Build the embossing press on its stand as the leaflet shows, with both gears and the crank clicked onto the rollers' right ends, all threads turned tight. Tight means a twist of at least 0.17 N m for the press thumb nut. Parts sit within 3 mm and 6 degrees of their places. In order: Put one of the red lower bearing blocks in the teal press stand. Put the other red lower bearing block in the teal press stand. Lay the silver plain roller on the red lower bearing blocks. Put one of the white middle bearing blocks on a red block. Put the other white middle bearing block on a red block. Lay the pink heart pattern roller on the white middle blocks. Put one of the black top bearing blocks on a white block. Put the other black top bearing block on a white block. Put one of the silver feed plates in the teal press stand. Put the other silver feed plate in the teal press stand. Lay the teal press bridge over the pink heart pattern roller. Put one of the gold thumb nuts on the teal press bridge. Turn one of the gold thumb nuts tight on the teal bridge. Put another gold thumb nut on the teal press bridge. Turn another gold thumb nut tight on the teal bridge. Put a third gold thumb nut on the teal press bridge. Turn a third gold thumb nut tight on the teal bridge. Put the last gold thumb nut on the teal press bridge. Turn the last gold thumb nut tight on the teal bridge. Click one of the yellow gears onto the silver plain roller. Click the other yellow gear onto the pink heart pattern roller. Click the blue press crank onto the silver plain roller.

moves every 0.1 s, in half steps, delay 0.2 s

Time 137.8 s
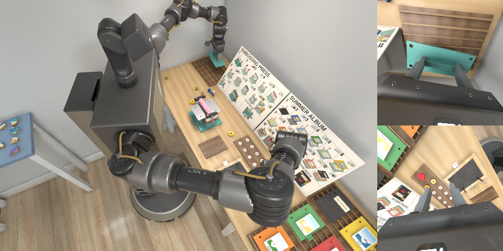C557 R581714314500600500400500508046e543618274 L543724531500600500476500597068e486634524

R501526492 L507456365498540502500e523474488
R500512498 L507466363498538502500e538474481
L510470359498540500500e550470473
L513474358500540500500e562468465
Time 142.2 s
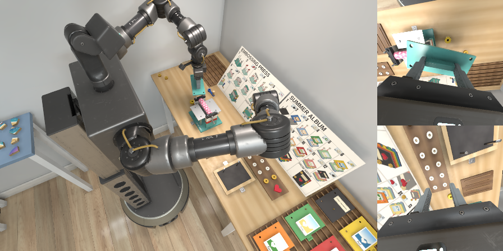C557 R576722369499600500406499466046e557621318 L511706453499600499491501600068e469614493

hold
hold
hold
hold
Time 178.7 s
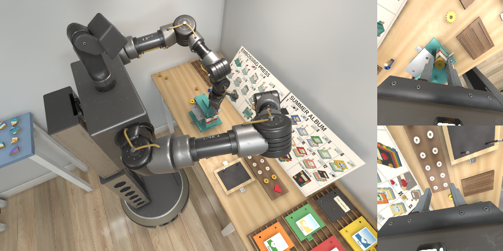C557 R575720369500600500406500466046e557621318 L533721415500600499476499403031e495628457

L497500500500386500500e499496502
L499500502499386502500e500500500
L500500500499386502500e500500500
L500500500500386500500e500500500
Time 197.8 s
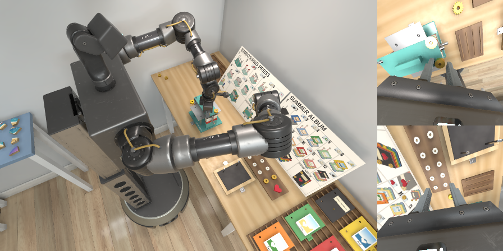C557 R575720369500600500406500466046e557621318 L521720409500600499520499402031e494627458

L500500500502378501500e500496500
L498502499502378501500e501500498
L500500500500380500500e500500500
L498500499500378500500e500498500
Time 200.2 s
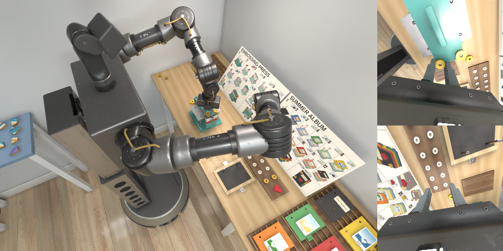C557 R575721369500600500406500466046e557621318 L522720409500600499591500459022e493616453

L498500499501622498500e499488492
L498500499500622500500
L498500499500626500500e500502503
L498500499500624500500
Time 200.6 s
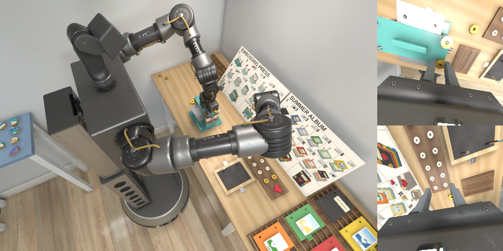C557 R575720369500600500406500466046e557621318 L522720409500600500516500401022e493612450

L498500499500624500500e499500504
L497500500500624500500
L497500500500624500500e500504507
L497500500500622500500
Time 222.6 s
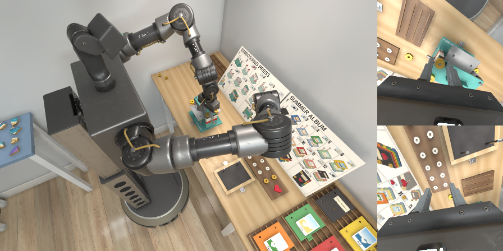C557 R575720369500600500406500466046e557621318 L521721409500600500432500573032e493611448

L498488499
L499472502
L500454510500498500500
L503444524500494500508
L507446556500478500500
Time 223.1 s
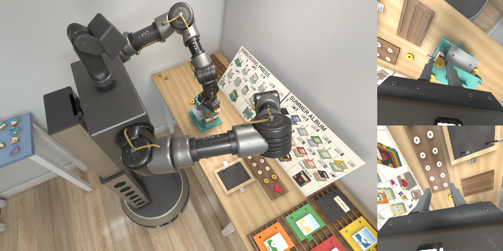C557 R575720369500600500406500466046e557621318 L521716410500600500432500573032e492607449

L511460589500462500500
L512478614500452500500
L512494621500448500500
L514508622500446500500
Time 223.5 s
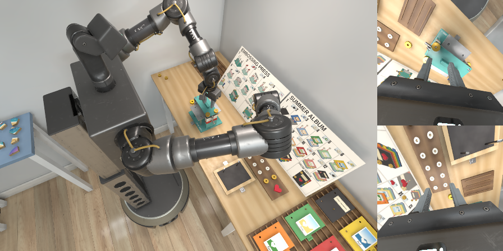C557 R575720369500600500406500466046e557621318 L523708423500600500420500559040e485602461

L513516620500446500500e473534579
L513526610500450500500e477548574
L509536597500456500500
L507544576500466500500
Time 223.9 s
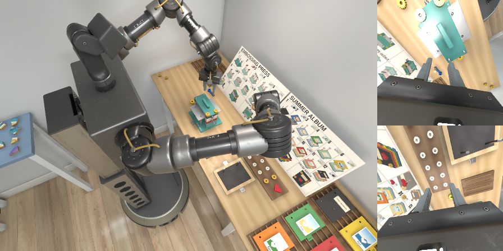C557 R575720369500600500406500466046e557621318 L525709447500600499403500525040e480608478

L507542549500478500500e495554531
L504536525500488500500
L500524510
L500512503
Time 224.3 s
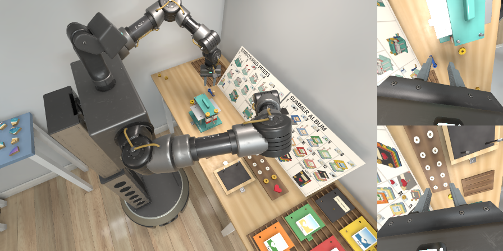C557 R575720369500600500406500466046e557621318 L527719462500600499400500503040e478618485

hold
hold
hold
hold
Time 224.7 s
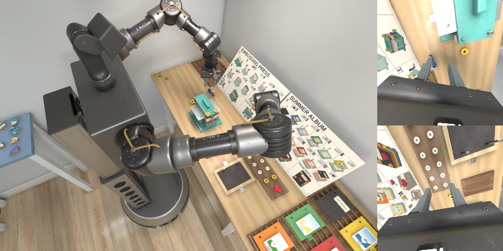C557 R575720369500600500406500466046e557621318 L527721462500600499400500503040e478620485

B500500501
B500500511
B500500528
R499500504 L498500503 B500500544
L495500506500498500500 B500500546
B500500536
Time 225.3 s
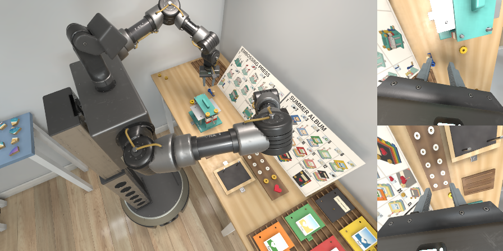C557 R575721379500600500408500460046e559621328 L520720469500600499400500496040e470619489

B498500518
R502500491 B489500512
L504498490 B473500522
L498496493 B458498542
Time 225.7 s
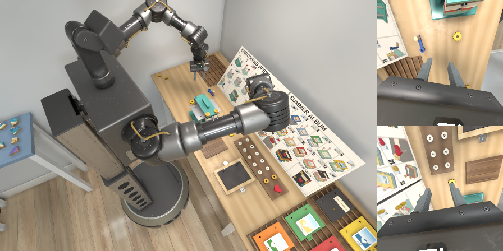C557 R572721391500600499412499453046e560621337 L512721477500600499401500489040e460619491

R486490500 L486494500 B451497556
B452497555
B459497544
B474498529
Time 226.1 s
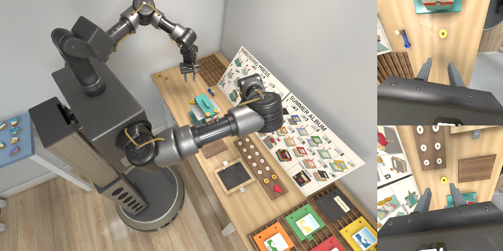C557 R556721395499600500417499445046e548621342 L487721475500600499402500479040e430619484

R519514498 L519506498
R518514501 L518508501500502503500
hold
R496496501
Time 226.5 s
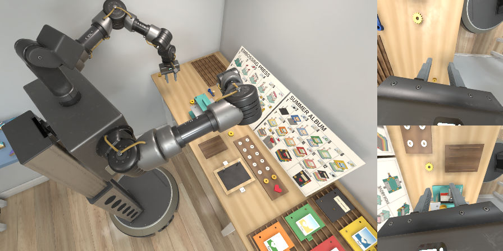C557 R546721399500600500421500439046e543621346 L472721474500600499404500472040e418619481

hold
hold
hold
hold
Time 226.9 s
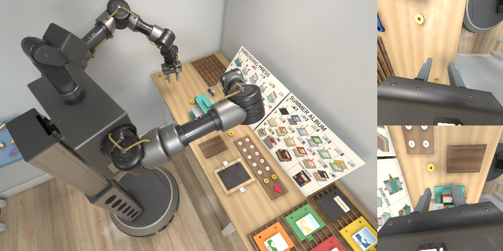C557 R545720399500600500421500439046e543621345 L471720474500600499404500473040e418619481

hold
hold
R500502493502494499500 L493498510500496500500 B500500500
R506508485504484495500 L489500526500490500500
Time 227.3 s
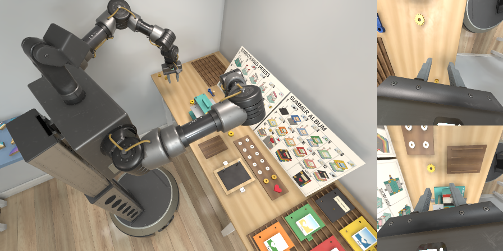C557 R546721399500600500420500439046e543621345 L472721474500600499404500473040e419619481

R508516481506466491500 L484504545500470500500
R508520484509448486500e513508465 L481506557500448500500
R506524485510434480500e517524459 L475508567500428500500
R506528485508424474500e519536455 L474508568500416500500
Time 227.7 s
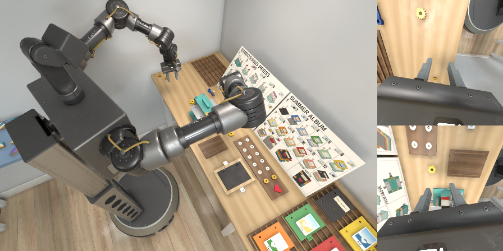C557 R547723396504600503432505427046e545622340 L470721480500600499409500460040e415621484

R512532489505418471500 L474512568500410500500
R514534492503418468500e511530469 L477516568501410502500
R513534497501418464500e509534473 L475520569501410502500
R511534502498420464500e507534477 L477522565500410500500
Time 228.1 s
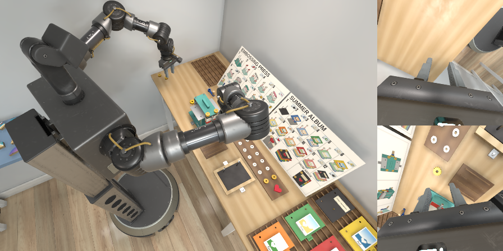C557 R549729394518597514482518403046e548629333 L464723494500600499447499415040e409627488

R514530505495426464500e507542480 L474526565502410499500
R515528506494432462500e506540485 L477530565502410499500
R513526507493444468500e503536488 L478538557501416502500
R512522506493456475500e502536483 L484542548501422502500
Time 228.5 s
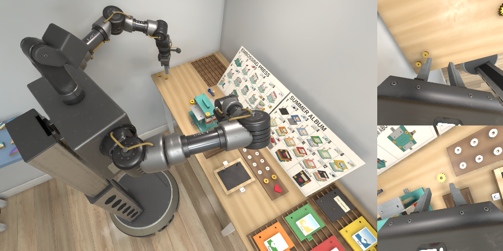C557 R552736394533591527544510411046e549637329 L459729509501600500517500401040e405635490

R510518507497472482500e503532485 L488544537500436500500
R508516504497484490500 L491546527502450499500
R505508504499494496500 L495536516502472499500
L496528508500488500500
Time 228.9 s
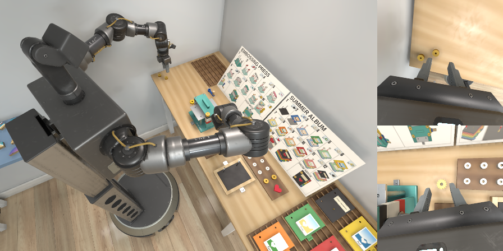C557 R554740396538587532564500423046e550643327 L456738517500600499560499420040e406644490

L500514503500496500500
hold
hold
L499500498
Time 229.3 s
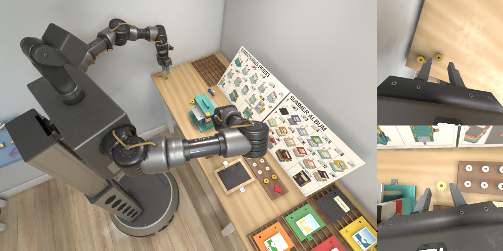C557 R554741396538587532565499424046e550643327 L455742519500600500565499424040e408647489

hold
hold
hold
L499508498
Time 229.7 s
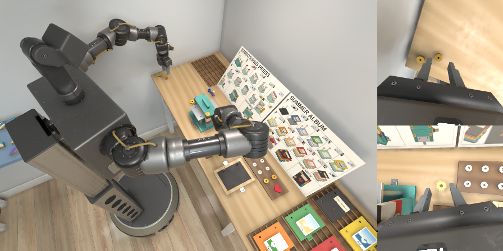C557 R554741396538587532565500424046e550643327 L455742519500600500565500424040e407647489

L496520498
L492536499
L489548498
L490550497
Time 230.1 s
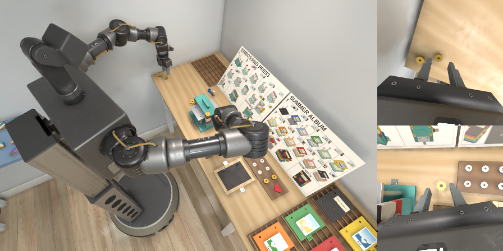C557 R554741396538587532565500424046e550643327 L455744518500600500565500424040e407649489

L496542498
L500528500
L500518500
L500508500
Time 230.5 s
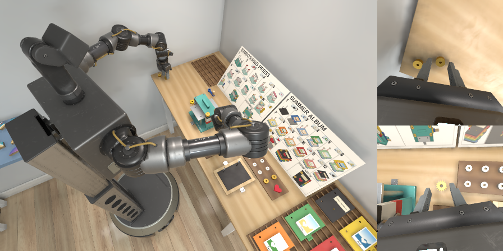C557 R554741396538587532565500424046e550643327 L453754518500600500565500424040e408655487

hold
hold
L500500500500500500460
hold
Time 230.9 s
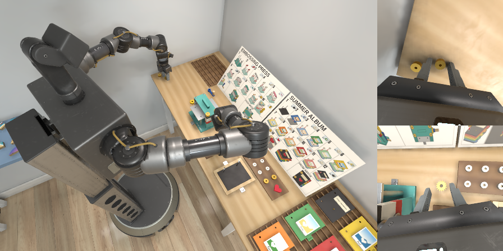C557 R554741396538587532565500424046e550643327 L453756518500600500565500424040e409656487

hold
hold
hold
hold
hold
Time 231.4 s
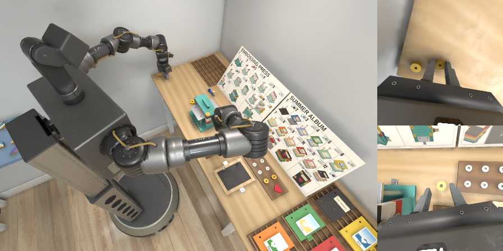C557 R554741396538587532565500424046e550643327 L453756518500600500565500424024e409656487

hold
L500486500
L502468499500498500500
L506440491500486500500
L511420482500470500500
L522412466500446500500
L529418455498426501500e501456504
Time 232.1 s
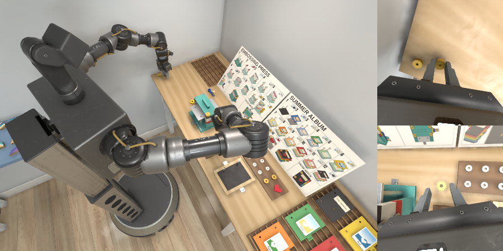C557 R554741396538587532565500424046e550643327 L455745516501600500572500431024e406649490

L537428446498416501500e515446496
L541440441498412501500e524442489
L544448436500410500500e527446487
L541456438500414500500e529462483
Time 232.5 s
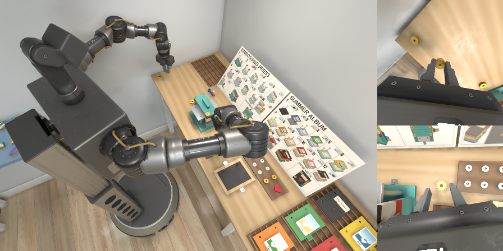C557 R554741396538587532565500424046e550643327 L461731508500600500596500472003e407639490

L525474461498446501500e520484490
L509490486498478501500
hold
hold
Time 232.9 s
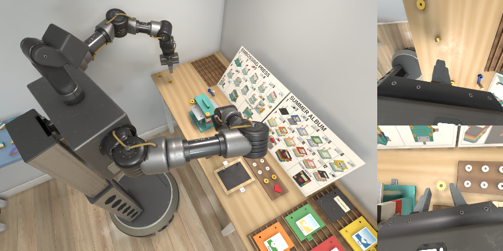C557 R555741396538587532565500424046e550643327 L467724498500600500598500519000e411634488

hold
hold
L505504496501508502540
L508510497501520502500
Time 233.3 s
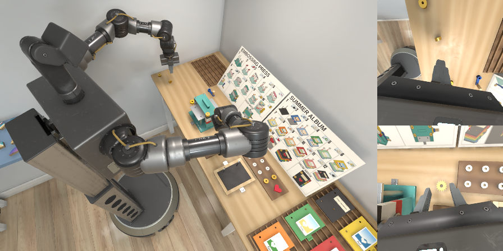C557 R554741396538587532565500424046e550643327 L467724498500600500598500519000e411634488

L509514496504542505500
L509516498505562506500
L508516497506580511500
L506518498504590512500
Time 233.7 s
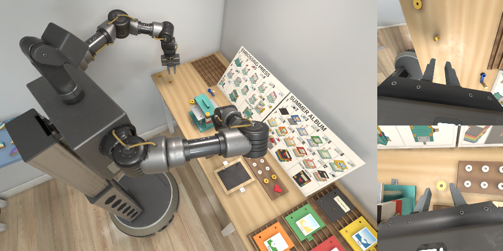C557 R554741396538587532565500424046e550643327 L469727497497600502600503493040e416634485

L504520499504594512500
L501522502504596515500
L501522502501594517500
L500520503500594520500e530514477
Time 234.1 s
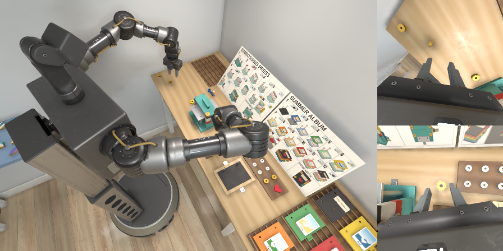C557 R555741396538587532565500424046e550643327 L470730497492599508579511440040e422633480

L500520503499592521500e528520481
L497522502497594522500e524522482
L496522505495592524500e526518478
L494524505494592525500e521520479
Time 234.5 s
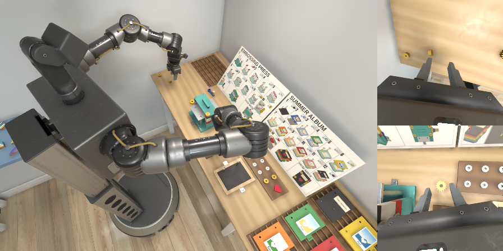C557 R554741396538587532565500424046e550643327 L470735498486598515524518405040e429637475

L496520505492588526500e523524477
L495518506491582524500e518524484
L495518504491570522500e515522486
L495514506493556518500e512518489
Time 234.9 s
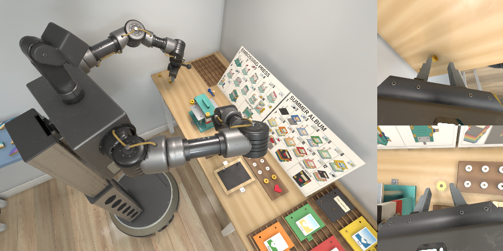C557 R554741396538587532565500424046e550643327 L469739499480596521460511409040e433641471

L495516504495538514500e509518488
L495512504497522510500
L498508501
L501500502500504500500
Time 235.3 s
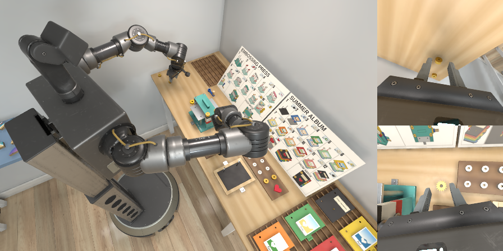C557 R554741396538587532565500424046e550643327 L468743500477594524430501429040e435645469

hold
hold
hold
hold
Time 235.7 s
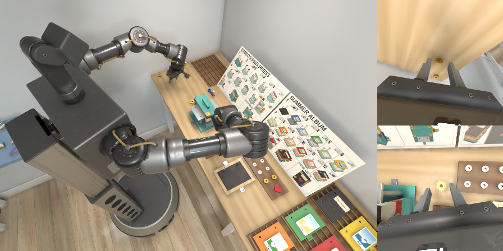C557 R554741396538587532565500424046e550643327 L468743500477594525427500431040e435645469

L495508504
L488516511
L477526523500502500500e478524517
L469532529500504500500e473528523
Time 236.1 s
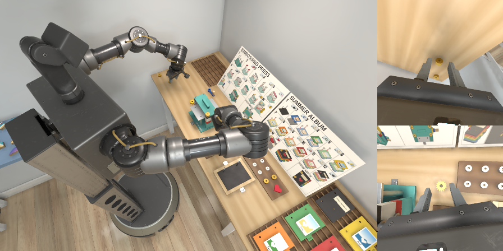C557 R555741396538587532565500424046e550643327 L467745501477594525428500431040e434646469

L474540525
L485540514
L496534505
L498522501
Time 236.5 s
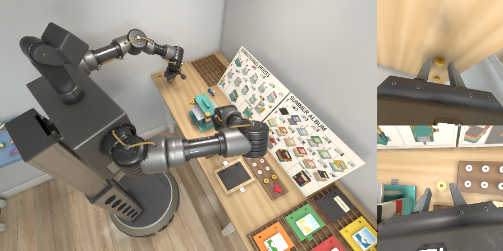C557 R554741396538587532565500424046e550643327 L462752506477594525426500432040e431652472

hold
L498502501
hold
L500500500500500500460
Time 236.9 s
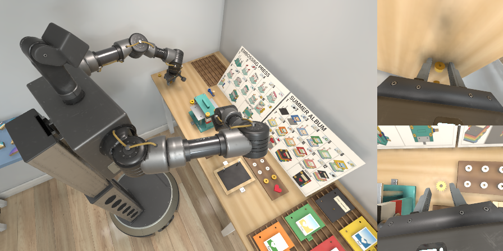C557 R554741396538587532565500424046e550643327 L462755506477594525426500432040e431655471

L500500500
hold
hold
hold
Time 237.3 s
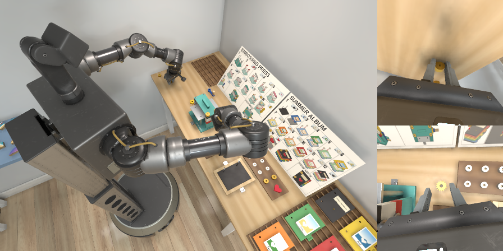C557 R554741396538587532565500424046e550643327 L462755506477594525426500432022e431655471

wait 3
L500486500
L502470499499500498500
L507442492494500492500
L515424481486500485500e460436546
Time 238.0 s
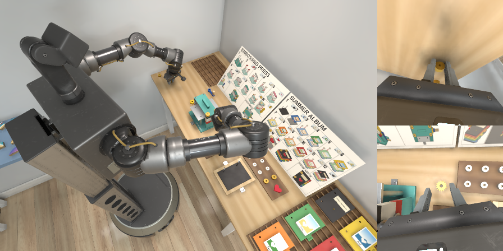C557 R555741396538587532565500424046e550643327 L462752506477594525426500432022e431652472

L532412466474498472500
L547412449462496461500
L560420437458496454500
L570426427456498453500
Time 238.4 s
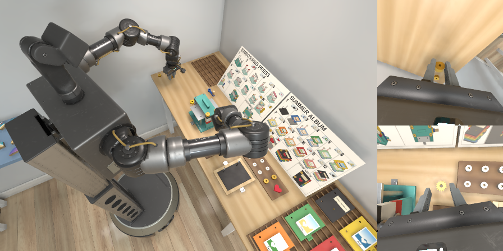C557 R554741396538587532565500424046e550643327 L470734498498600506428503431022e419639483

L575436420454498452500
L578442415454498452500
L580448414454496452500
L582450413452496454500
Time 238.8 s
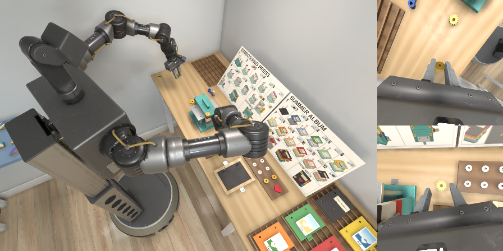C557 R554741396538587532565500424046e550643327 L483723484527594480430505429022e406638490

L580456414452498454500
L582460413452498454500
L579464412453498455500
L578468415454500457500
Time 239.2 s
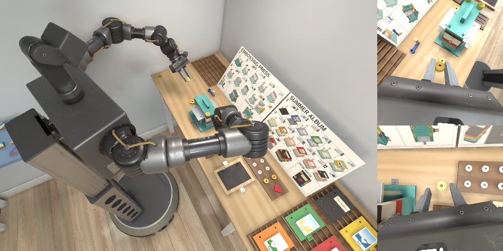C557 R554741396538587532565500424046e550643327 L500713466554570454433503426022e400650492

L572476420461500462500
L564486429470498470500
L549500445481498482500
L535514461490500490500
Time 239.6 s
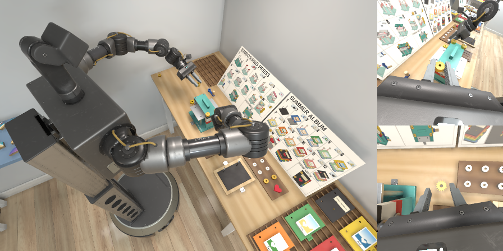C557 R554741396538587532565500424046e550643327 L514708451569540439433501425022e403665487

L517518479
L505518494
L500512500
L500508500
